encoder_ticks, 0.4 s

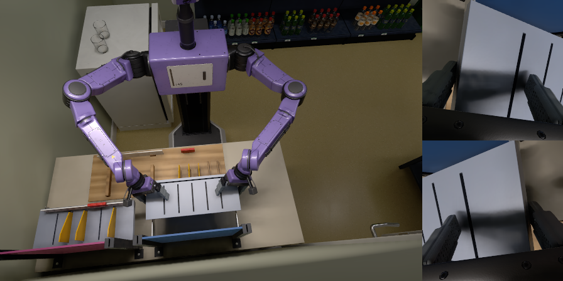R joints 117 42 50 87 110 49 20, 633 -189 197, 33 38 -86, -1 -91 -41, 94. L joints 97 41 78 87 81 62 33, 634 119 196, 34 -38 -86, 1 -91 41, 94. Torso joints 814. Base. Camera 859 12 1205, -42 5 -90, 10 100 1
3380,2531,2612,3043,3301,2600,2275,94,3153,2514,2938,3038,2973,2749,2422,94,814,0,0,2048

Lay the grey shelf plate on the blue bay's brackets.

3271,2423,2686,2804,3367,2665,2133,94,3115,2390,2965,2800,3044,2765,2276,94,814,0,0,2048
